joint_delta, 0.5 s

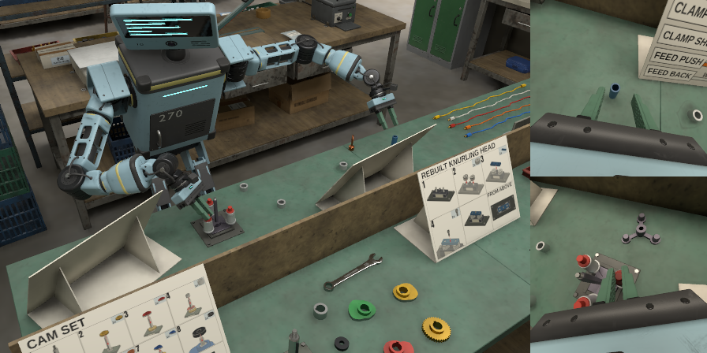R joints 73 40 -55 116 45 -70 -152, 545 -115 99, 54 38 -75, 58 -81 1, 12. L joints 89 95 -84 64 -46 39 -51, 439 770 116, 69 1 -72, 1 -100 -1, 48. Torso joints 431. Base. Camera 1640 -552 1130, -69 41 -60, 51 86 0

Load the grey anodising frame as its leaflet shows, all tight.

R486496491490481513503488 L500497502497497502502500 B500500500
